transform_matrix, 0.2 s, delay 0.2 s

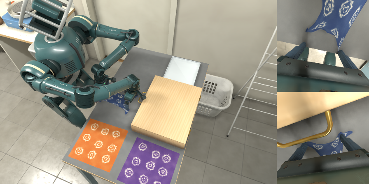R 451 1 14, -12 1 -99, -9 -100 0, 110. L 253 1 13, 0 -1 -100, 4 -100 1, 110. Base. Camera 827 -661 1091, -27 55 -79, 92 38 -5
right matrix: 0.989 -0.089 -0.115 0.451 -0.088 -0.996 0.008 0.001 -0.115 0.002 -0.993 0.014; gripper: 0.110
left matrix: 0.999 0.043 0.000 0.253 0.043 -0.999 -0.009 0.001 -0.001 0.009 -1.000 0.013; gripper: 0.110
base: 0.000 0.000 0.000

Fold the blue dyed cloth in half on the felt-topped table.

right matrix: 0.990 -0.086 -0.108 0.453 -0.085 -0.996 0.013 0.000 -0.109 -0.004 -0.994 0.006
left matrix: 0.999 0.020 -0.028 0.256 0.021 -0.999 0.026 0.004 -0.028 -0.026 -0.999 0.005
